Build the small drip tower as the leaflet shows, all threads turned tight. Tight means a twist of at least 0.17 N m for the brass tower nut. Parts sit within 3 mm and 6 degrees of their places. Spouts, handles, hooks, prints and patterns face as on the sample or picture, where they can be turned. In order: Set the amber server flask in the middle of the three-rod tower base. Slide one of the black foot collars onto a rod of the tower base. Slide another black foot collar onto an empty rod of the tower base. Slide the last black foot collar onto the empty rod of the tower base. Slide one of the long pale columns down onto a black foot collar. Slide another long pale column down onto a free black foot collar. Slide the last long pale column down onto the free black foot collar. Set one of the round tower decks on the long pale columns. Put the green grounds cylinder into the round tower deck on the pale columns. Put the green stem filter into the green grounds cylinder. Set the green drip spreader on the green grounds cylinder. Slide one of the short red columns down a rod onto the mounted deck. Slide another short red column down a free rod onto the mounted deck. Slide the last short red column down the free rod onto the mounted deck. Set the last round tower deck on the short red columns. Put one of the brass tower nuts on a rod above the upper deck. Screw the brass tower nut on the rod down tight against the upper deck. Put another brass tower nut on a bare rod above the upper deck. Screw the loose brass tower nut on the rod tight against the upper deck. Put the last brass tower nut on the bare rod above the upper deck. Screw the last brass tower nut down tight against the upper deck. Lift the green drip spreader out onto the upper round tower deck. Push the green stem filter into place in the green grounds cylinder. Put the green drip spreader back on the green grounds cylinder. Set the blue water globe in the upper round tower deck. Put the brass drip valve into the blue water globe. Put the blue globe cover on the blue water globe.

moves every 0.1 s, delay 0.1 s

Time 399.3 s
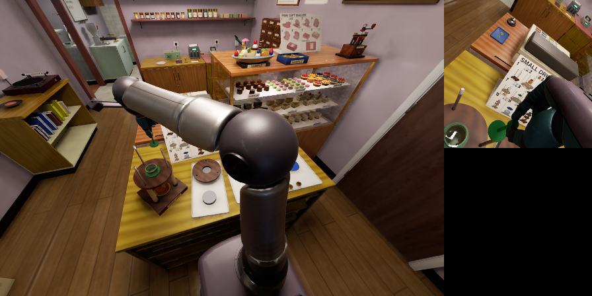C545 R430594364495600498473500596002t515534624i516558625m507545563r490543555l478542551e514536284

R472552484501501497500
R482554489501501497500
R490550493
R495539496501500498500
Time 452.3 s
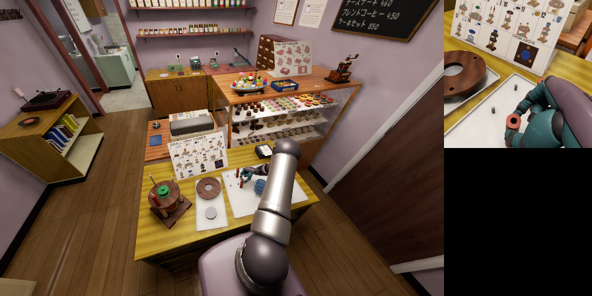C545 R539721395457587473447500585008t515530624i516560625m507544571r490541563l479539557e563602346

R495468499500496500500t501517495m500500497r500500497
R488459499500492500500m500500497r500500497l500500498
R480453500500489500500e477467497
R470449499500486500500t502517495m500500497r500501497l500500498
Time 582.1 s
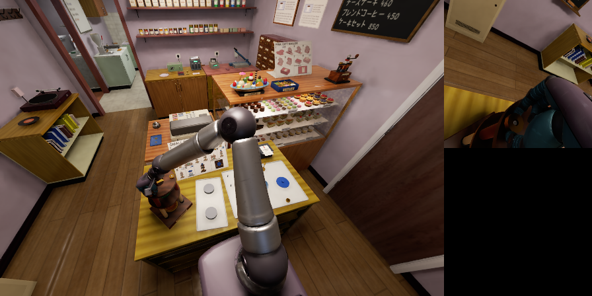C545 R417666340501600499402501520011t514528624i515565625m506544570r490540562l479540556e507553319

R502499500501532500500m500500497r500500497l500500498
R502499499500532500500
R502499499500532500500m500500497r500501497l500501498
R501499499500533500500e457500432
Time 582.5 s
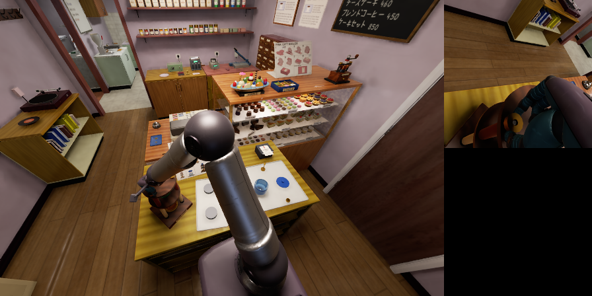C545 R417666340500600499414501551012t515528624i515565625m506544567r490540560l479540554e495548302

R501499499501533500500m500500497l500501498
R501499499501535500500m500501498r499501498l500501498e466510444
R501499499501545500500
R501499500501558500500
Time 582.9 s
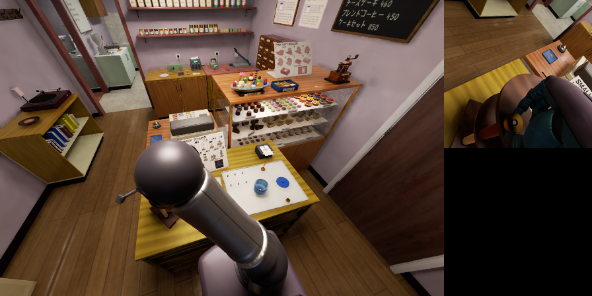C545 R417666340500600499444501583012t515528624i515565625m506544563r490541557l478541552e480550278

R501498499501567499500r500502499
R500499499501571499500e459537471
R500499499501572499500
R501499499501572500500
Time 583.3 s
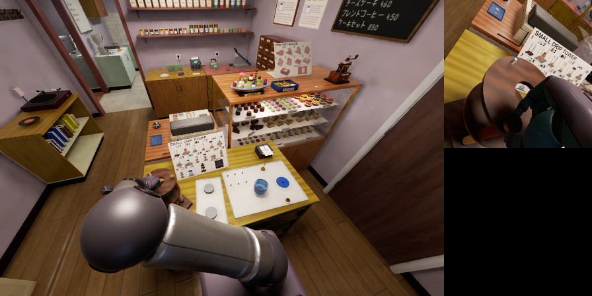C545 R418666341500600499506501600012t515527624i515565625m506545563r490543556l478541551e470558267

R501499499501572499500
R501499499500572499500
R500499499500572499500
R501499499500570500500t502509498i501493498
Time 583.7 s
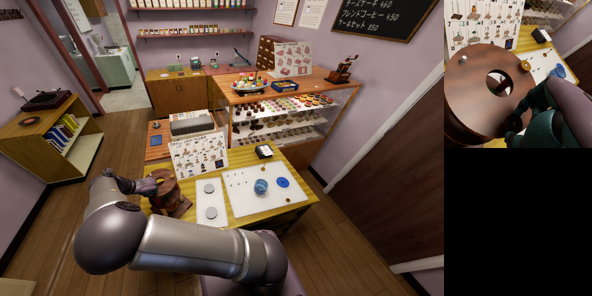C545 R418666341500600500578500563013t514527624i515565625m506545563r490543556l478541551e458572270

R501499499500562500500t501503499i500497499
R501499500499548500500t500498500i500501500
R501499500499519500500t500496500i500502500
R501498499499488500500t500495500i500503500
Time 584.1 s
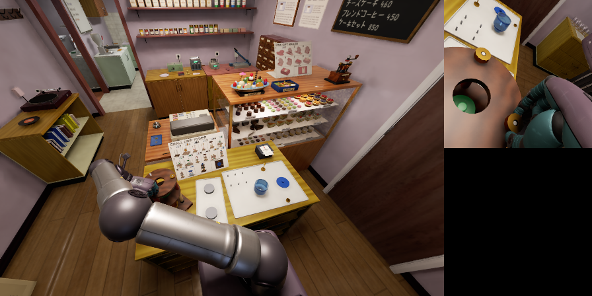C545 R418666340500600501600500494014t514527624i515566625m506545563r490543556l478541551e453584283

R501498498500459500500
R501497497500442500500t501498500i500502500m500499502r500499502l500499501
R502498499501433500500i500502500m500499506r500498504l500499503
R502498500501429500500i500502500m500498507
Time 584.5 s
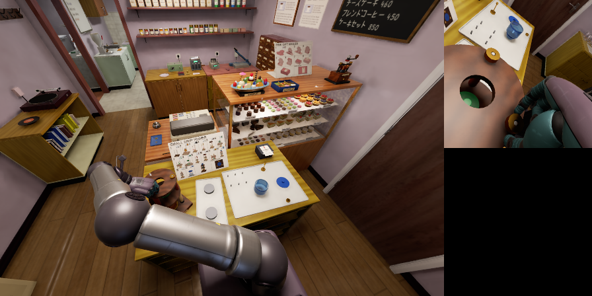C545 R418666340499600500597501524020t514522624i515569625m506544563r490543556l478541551e454580277

R502498500501428500500m500499507r500499506l501499505
R502498499501428499500m500500505r500499505
R501499499501428500500r500500504l500500503
R501499499501428500500r500500502l500500502
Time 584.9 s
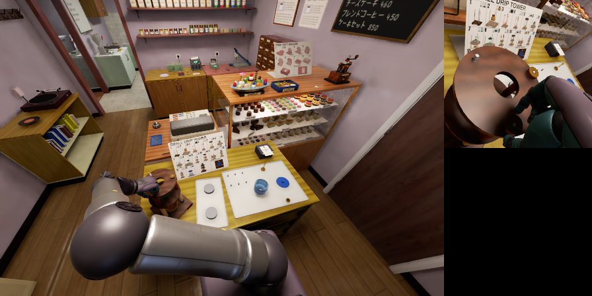C545 R418665341500600500539500592020t515522624i515571625m506543572r490540563l479540557e466562265

R501500498500429500500m500501502r500500502l500500502
R502500499500432500500
R502499499500442501500r500500502
R501498500500453502500r500500501
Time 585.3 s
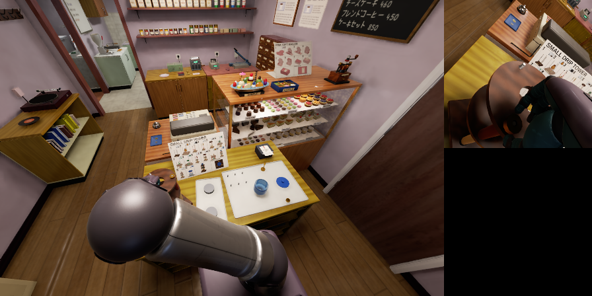C545 R417666340501600499469501595021t515522624i515571625m506543574r490540565l478540559e475553271

R501498499500462502500l501499501
R501499499500466501500
R501499500500468501500e539499562
R501498500500469501500
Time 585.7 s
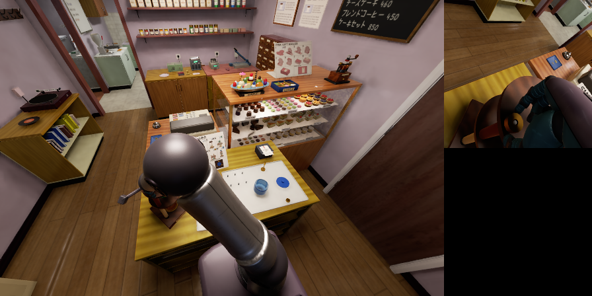C545 R417666340501600500426501568021t515522624i515571625m506544574r490540566l479539560e487547290

R501498500500469501500
R501498500500469501500e548519571
R501498501500468501500t500504500i500496500
R501499500499462500500e551542575
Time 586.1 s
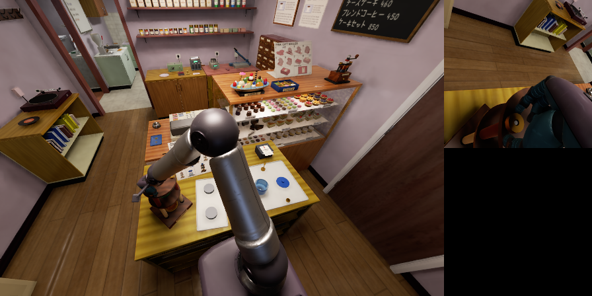C545 R417666340501600500407501537021t515522624i515571625m506544574r490540566l479539560e502550311

R501499500499455500500t500504500i500496500
R502498500499451501500t500504500i500496500
R502498501499452502500i500496500e531569558
R502499501499465502500t500498500i500496500
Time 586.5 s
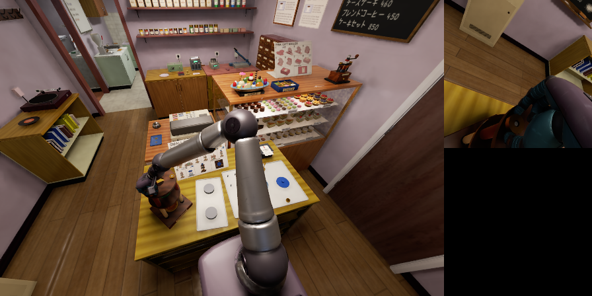C545 R417666339502600501401502489015t515526624i515567625m506544574r490540566l479539560e518566336

R501500500499492501500t500501500i500498500
R501501498499519500500t500506499i501494498m500500499r500500499l500500499
R502501498500539499500t501509499i501492498m500500497r500500497l500500497
R502501497500548499500t501507498i501494498l501500497
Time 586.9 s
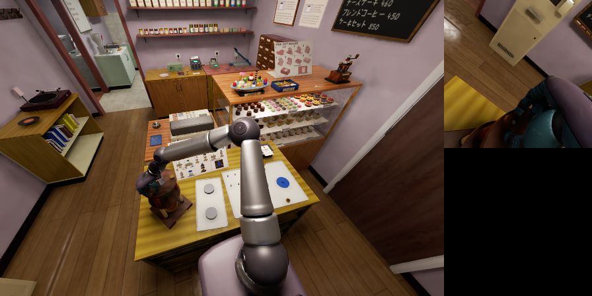C545 R417666340500600500405500470013t515526624i515566625m506544574r490540566l479539560e521575342

R502499499500548500500t502507498i501493498m500500497r500500497
R502499500500542501500t502508498i501492498m500500497r500500497l501501497
R502498501500536501500t503509498i501491498m500500497e453466429
R502498500501533500500t503510498i501490498m500500497r500500497e453476430
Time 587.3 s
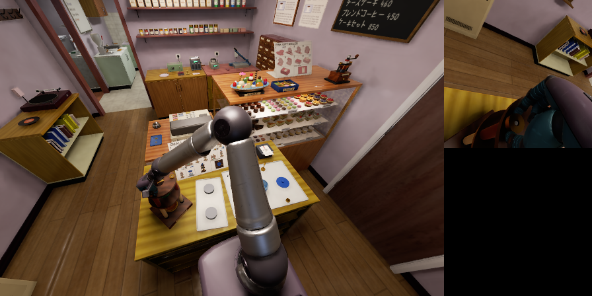C545 R417666340501600499402501521012t514527624i515565625m507544570r490540562l479539556e508554321

R502498500501532500500m500500497r500500497l500500498
R502498499501532500500m500500497l500500498
R502498500501533500500m500500497r500501497l500500498
R502498500501533500500e459504434
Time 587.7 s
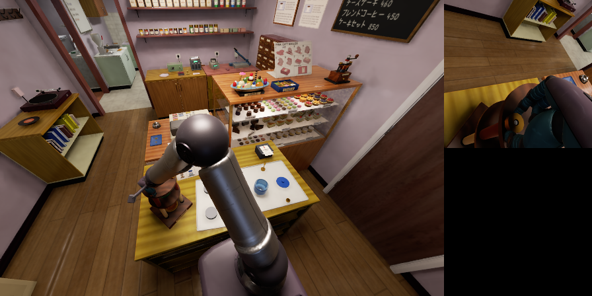C545 R417666340500600499417501556012t515528624i515565625m507544567r491540559l479540553e492548298

R501498500501533500500m500500497l500501499
R501498500501541500500e466515444
R501498500501553500500i502490497m500501498r499501499l500501499
R501498500501564500500
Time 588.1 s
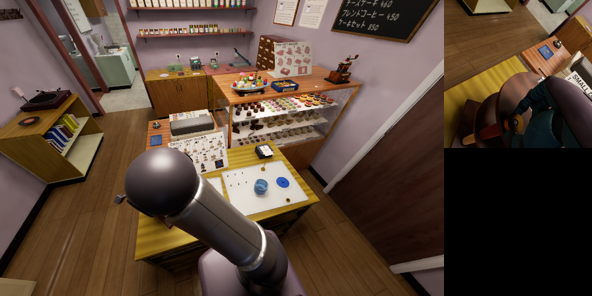C545 R417666340500600499445501583012t515528624i515565625m507544563r491541557l479541552e480550278

R501498499501570500500
R501498499501571500500t501511497r500501499l500501500
R501498499500572499500
R501499499500571499500
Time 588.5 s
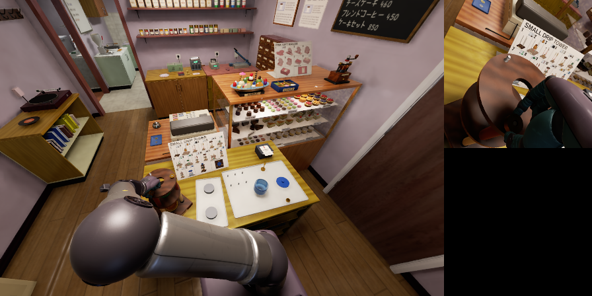C545 R418666341499600500529500596013t515527624i516564625m507545562r490542556l478541551e464564264

R501499499499572499500
R501499499499571500500
R501499499499571500500t503510498i501492498r500501500
R501498500499565500500t501505499i500496499
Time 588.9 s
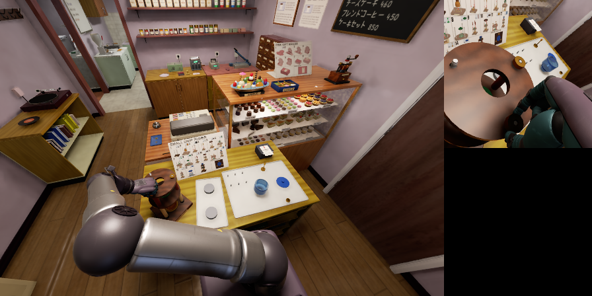C545 R418666340500600501585500552012t514528624i516565625m507545562r490542556l478542551e456576270

R501498500499556500500t500499500i500499500r500499500
R502498500499539500500t499497500i500501500r500499500
R502499499499521500500t500495500i501503500
R502499499t500496500
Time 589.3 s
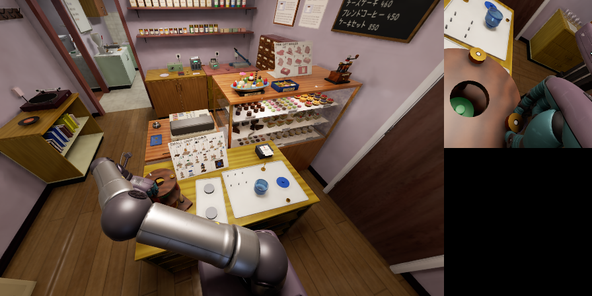C545 R418666340500600501599500484015t514526624i515567625m507545562r490542556l478542551e452587285

R502500499499502500500t500497500
Ri499502500m500499505r500498502l500500502
Rt501499500i499502500m500498507r500499506l501498505
R502499500500497501500m500498508r500500505l500499503
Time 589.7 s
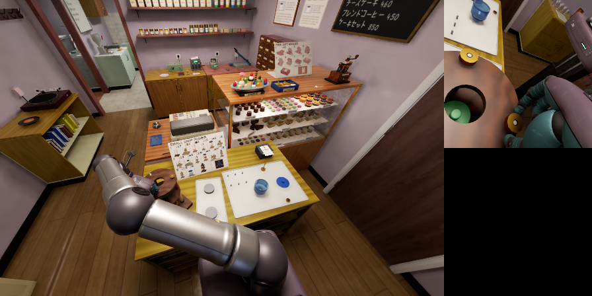C545 R418666340501600500598499480019t514523624i516569625m507545563r490542557l478542552e452587286

R501498499500485501500m499500506r500500504l501498505
R501497499500470501500m499501505r500500502l500499504
R501497499500453500500m500500502r500500502
R502497499501440500500m500500502r500500502
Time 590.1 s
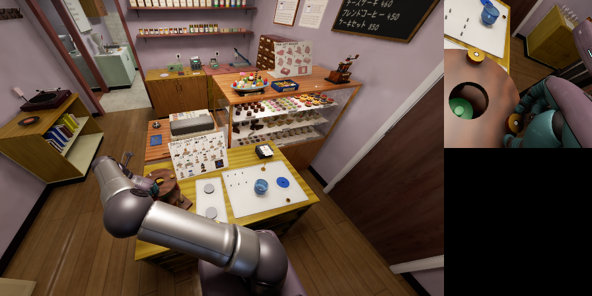C545 R418666340500600500600500494020t515522624i515571625m506543572r490541562l479540557e452585282

R502498499501432500500r500500502
R502498499501429500500r500500502l501500501
R502498500501428500500
R501499500501428500500r500499501
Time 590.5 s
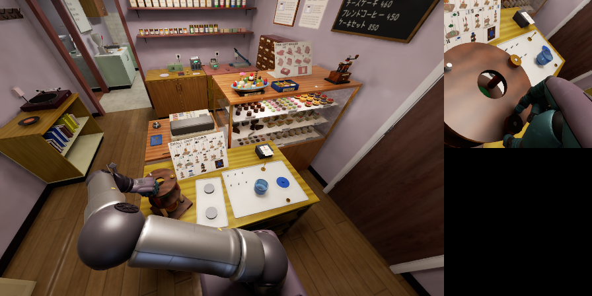C545 R418665341500600499572501570020t515522624i515571625m506543574r490541565l479539559e460569266

R501499499501428500500
R501499498501429500500
R502499498500431500500
R502499499500434501500
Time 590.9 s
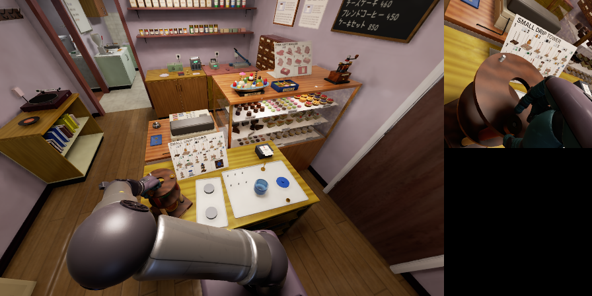C545 R418665341500600499507501600020t515522624i515571625m506543574r490540566l479539560e469559265

R502499499500444501500
R501498500500455502500
R501498500500463501500
R501498500500467501500e535492557
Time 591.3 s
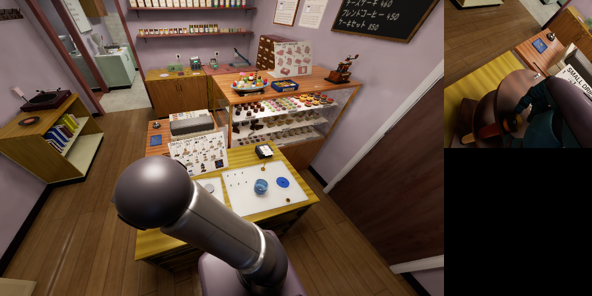C545 R418666340501600499442501581020t515522624i515571625m506543574r490540566l479539560e481549279

R501498500500468501500
R501498500500469501500
R502498500500469501500
R502498500500469501500e547517570
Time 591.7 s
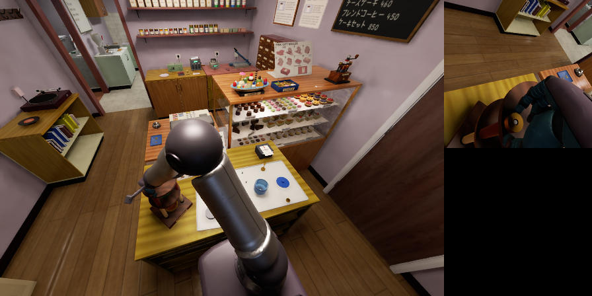C545 R417666340501600500416501554020t515522624i515571625m506543574r490540566l479539560e493547299

R501497500499469501500t500503500i500496500
R501499499499463501500t500504500i500495500e549539573
R501499499499454501500i500495500
R501498501499449501500t500503500i500495500e546568573
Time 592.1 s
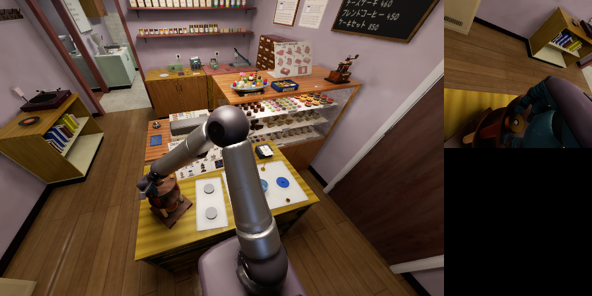C545 R417666339501600500402501519017t515524624i515569626m506543574r490540566l479539560e509555322

R502497502499451501500t500503501i500494500
R502498502499463501500i500499500
R502500500499486501500t500502500i500495499
R502501499499512500500t500505498i501491497m500500498r500501498l500500498
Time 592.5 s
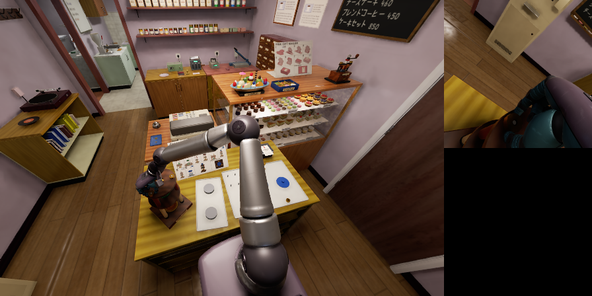C545 R417665340500600500406501465013t515527625i515567626m506543574r490540566l479539560e521575342

R502501498500537500500t501509497i502487496m500500497r500500497
R502501498500550499500t501510497m500500497l500500497
R503500499500550500500m500500497r500500497
R503499499500543501500m500500497r500500497l501500498
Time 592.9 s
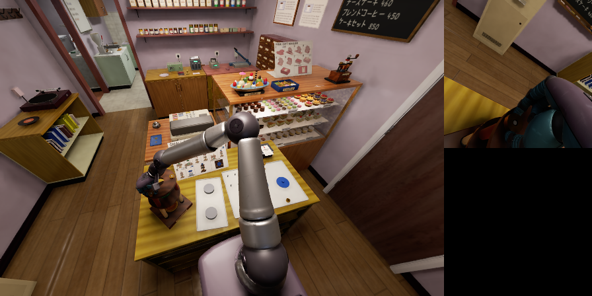C545 R417666339501600500400501491011t514528624i515565625m506543571r490540563l479539558e517565334

R503499500501537501500t503509498m500500497r500500497l501501498
R502499500501534500500m500500497r500500497l501501498
R502499500501534500500e450481427
R502499499500533500500m500500497r500501497l500500498
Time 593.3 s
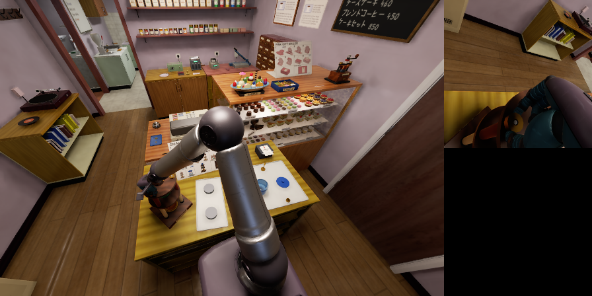C545 R417666340500600500407501537011t514528624i516565625m506543568r491540560l479540555e501550311

R502499499500533500500
R502498499500533500500m500500497l500500498
R502498499501534500500e460509434
R502499499501543500500m500501498r499501499l500501498
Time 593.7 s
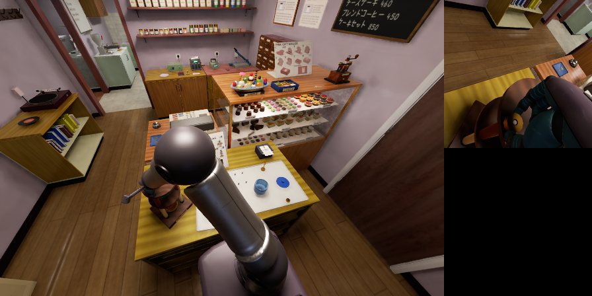C545 R417666340500600499427501568011t515528624i516565625m506543565r491541557l479540553e486548289

R501499499501553500500
R501498499501563500500e457534438
R501498499501568500500m500501500r500502499
R501498499501571500500
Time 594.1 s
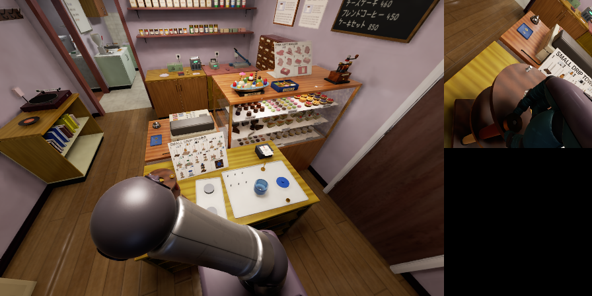C545 R418666341500600498474501597012t516528624i516565625m506544563r490542557l479541551e473554268

R501498499501571499500t501509498i501491498l500501500
R500499499501561499500t500504499i500497499r500499500l500501500
R500499499501546499500t501500500i500501500m500499500l500500501
R501498499500521500500t501498500i500503500l500499500
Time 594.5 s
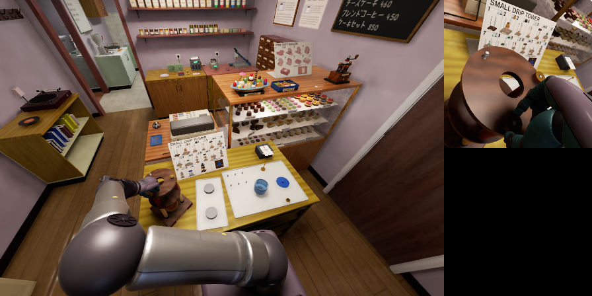C545 R418666341500600500551500586013t515527624i515564625m506545563r490543556l478542551e461568262

R501498499500497500500t501496500i500504500
R501497500500470500500
R501497499500449500500
R502497499500436500500i500502500m500499505r500499504l500500501
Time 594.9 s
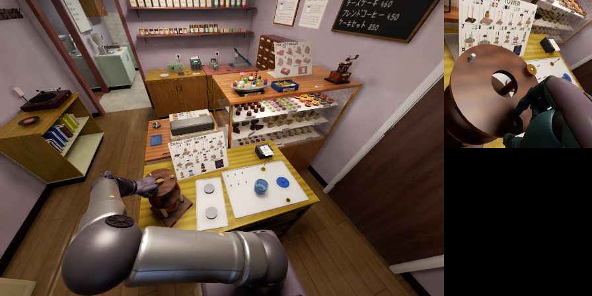C545 R418666341500600500551500586019t515523624i515569625m506544563r490542556l478541551e462567261

R502498499500431501500i500502500m500500506l501499505
R501499499500431501500m500500506r500499507l501499504
R501499499500434501500m500500506r500499505l501498504
R501499499501441501500m500500505r500500504l500499504
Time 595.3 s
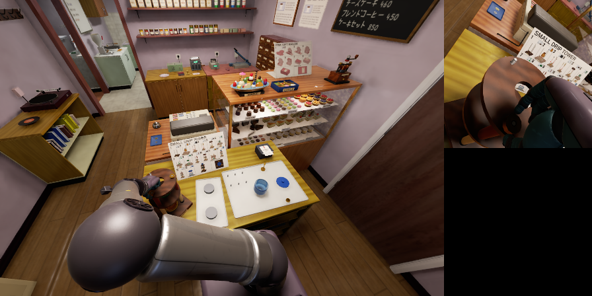C545 R418665341501600499485501599020t515522624i515571625m506544568r490541560l478540555e471556265

R501498499501452501500m500500502r500500502l500499504
R501498499501462501500m500500502r500500502l500500503
R501498499500467501500e538492562
R501498500500469501500
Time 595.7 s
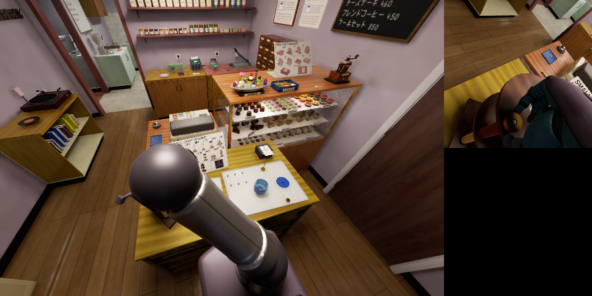C545 R418666340501600500431501573020t515522624i515571625m506543572r490540565l478539559e484548284

R501498500499469501500
R501498500499468501500e549513573
R501498500499468501500
R501497500499468501500e547527567
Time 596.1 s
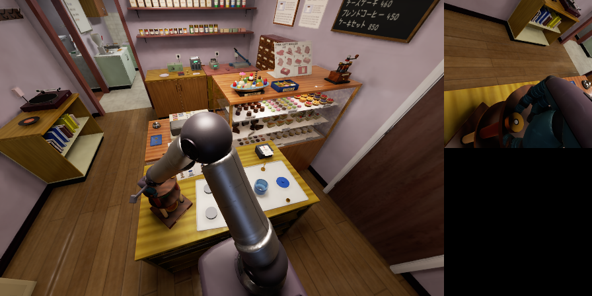C545 R418666340501600500410501543020t515522624i515571625m506543574r490540565l478539559e498549307

R501498499499462501500t500504500i500496500
R501499500499453501500
R502499501499448501500t500504500i500496500e544571573
R502498503499453502500t500504500i500496500
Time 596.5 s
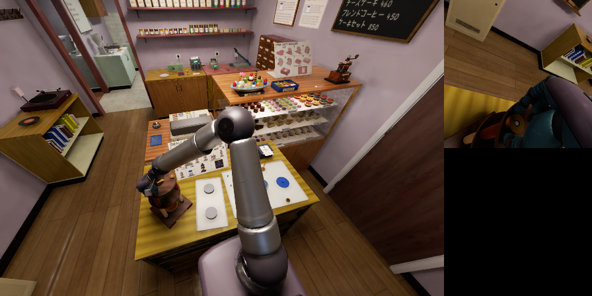C545 R417666339502600500400502501016t515525624i515569625m506543574r490540565l478539559e514561330

R502498501499467501500i500496500
R502500499499490501500t500504500i499500500
R502500498500514500500t500501499i500497499
R502501498500536499500t500505498i501493498m500500499r500500499l501500499
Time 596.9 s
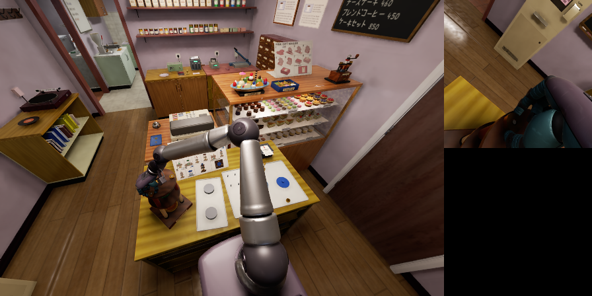C545 R417665340500600500409500459013t516528624i515567626m506543574r490540565l478539559e521577343

R501501498500550499500t501509497i502488497m500500497r500500497l501500497
R501500499500550500500t501510498
R502499500500544501500t502510498m500500497r500500497
R502499500501537501500m500500497r500500497l501501497
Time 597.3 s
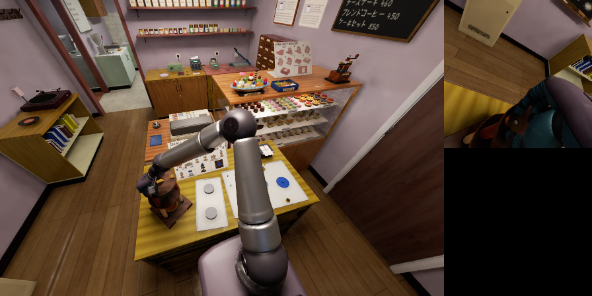C545 R417666339501600500400501505011t514528623i515566625m507543571r490540563l479539557e513559328

R502499500501534501500m500500497e453473432
R502499500501532500500m500500497r500500497
R502499500500532500500m500500497r500500497l500500498
R502498500500532500500
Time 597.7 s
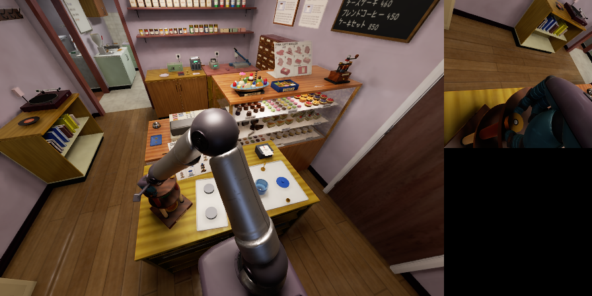C545 R417666340500600500410501544011t515528624i516566625m507543568r491540560l479540554e498549307

R501498500501532500500m500500497r499501498l500500498
R501498500501532500500e461508436
R501499500501540500500e461515435
R501498500501551500500m500501498r500501499l500501499
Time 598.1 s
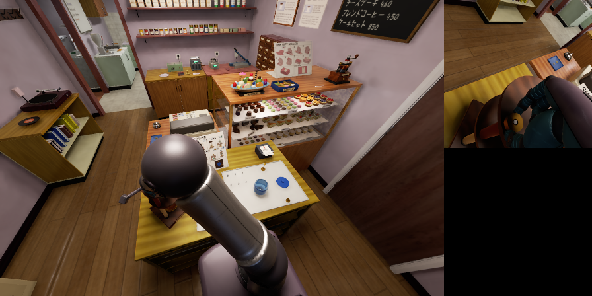C545 R418666340500600499432501574011t515528624i516566625m507543565r490541558l479540552e484548284

R501498500501561500500
R501498500502568499500
R501498500501571499500m500501500r500501499l500501499
R501499500501572499500i501492498e461545490
